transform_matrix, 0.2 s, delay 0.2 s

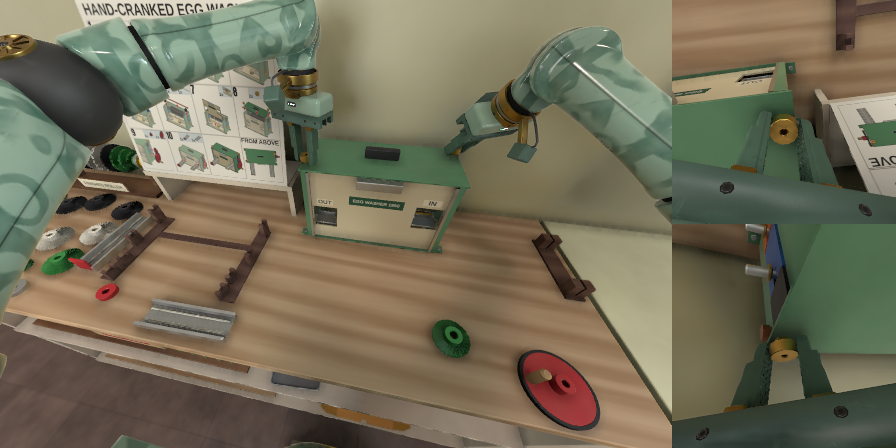R 711 -158 224, 51 28 -81, -48 88 0, 25. L 618 161 222, 0 0 -100, 35 94 0, 25. Base. Head 11 45. Camera 199 15 455, 69 13 -71, 19 -98 0
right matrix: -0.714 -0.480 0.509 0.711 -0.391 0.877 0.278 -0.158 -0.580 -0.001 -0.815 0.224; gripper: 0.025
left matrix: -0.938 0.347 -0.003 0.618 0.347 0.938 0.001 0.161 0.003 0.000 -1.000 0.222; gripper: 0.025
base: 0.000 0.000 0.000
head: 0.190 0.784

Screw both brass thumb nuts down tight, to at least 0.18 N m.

right matrix: -0.729 0.434 0.529 0.712 0.353 0.901 -0.253 -0.156 -0.586 0.003 -0.810 0.224; gripper: 0.017
left matrix: -0.249 0.968 -0.003 0.618 0.968 0.249 0.000 0.161 0.001 -0.003 -1.000 0.221; gripper: 0.017
